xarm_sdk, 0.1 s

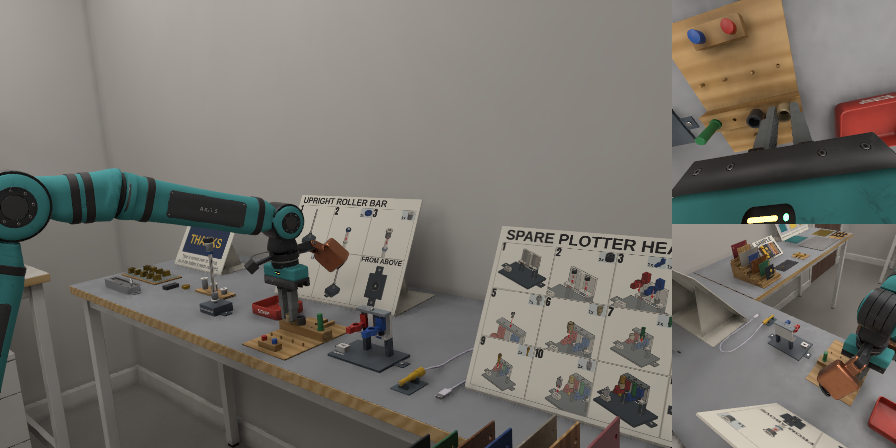R 782 108 41, 0 0 -100, -28 96 0, 18. Camera 286 -1141 491, 45 88 -18, 88 -46 -8
arm.set_servo_cartesian([781.7, 107.7, 40.5, 179.8, -0.1, -163.4])
arm.set_gripper_position(138)

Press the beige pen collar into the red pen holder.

arm.set_servo_cartesian([781.7, 107.2, 62.0, 179.8, -0.1, -163.4])
arm.set_gripper_position(3)
